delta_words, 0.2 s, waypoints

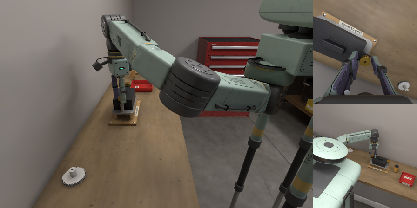R -132 289 622, 0 100 0, 45 0 -89, 33. Base. Camera 406, 0 46 89, 100 -1 0

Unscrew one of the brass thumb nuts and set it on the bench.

R near 1 cw 29 B500500500
